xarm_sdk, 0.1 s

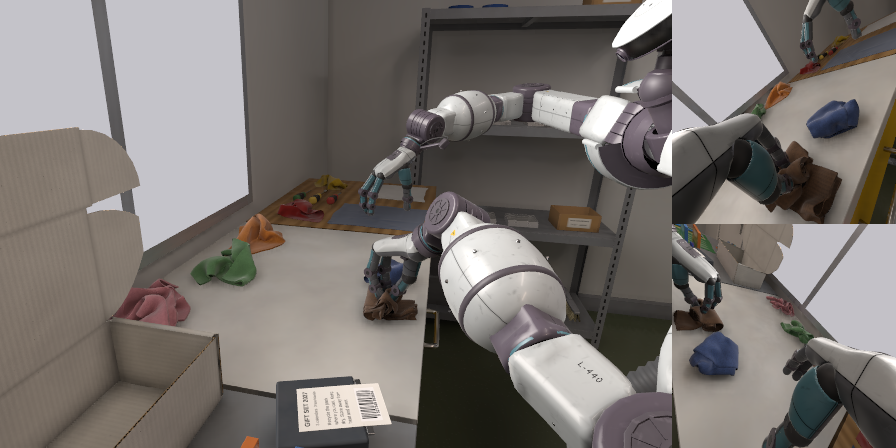R 652 -282 942, 0 0 -100, 82 57 0, 100, tips 21 -2 154, 30 118 155, 6 118 155. L 609 70 854, 15 -10 -98, -84 51 -18, 1, tips 21 -45 153, 30 -67 155, 6 -66 155. Base. Camera 538 893 1273, 21 -93 -31, -97 -23 1
right.set_servo_cartesian([651.9, -281.6, 942.3, 179.8, 0.1, 124.6])
right.set_gripper_position(717)
right.move_thumb(20.8, -2.5, 153.5)
right.move_index(30.1, 118.1, 154.8)
right.move_middle(5.5, 118.5, 154.8)
left.set_servo_cartesian([608.8, 70.1, 853.6, -169.9, -0.3, -121.3])
left.set_gripper_position(8)
left.move_thumb(21.1, -45.2, 152.8)
left.move_index(29.7, -67.3, 154.9)
left.move_middle(6.1, -66.2, 154.9)
base.move(0.0, 0.0, 0.0)

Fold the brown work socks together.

right.set_servo_cartesian([652.1, -281.7, 942.3, 179.8, 0.1, 124.6])
right.set_gripper_position(715)
right.move_thumb(20.9, -2.4, 153.6)
right.move_index(30.0, 118.4, 154.8)
right.move_middle(5.6, 118.7, 154.8)
left.set_servo_cartesian([601.6, 67.8, 855.2, -170.0, -0.3, -117.3])
left.set_gripper_position(0)
left.move_thumb(24.2, -71.4, 142.3)
left.move_index(28.9, -48.5, 146.7)
left.move_middle(6.7, -56.9, 149.2)
base.move(0.1, 0.0, 0.0)
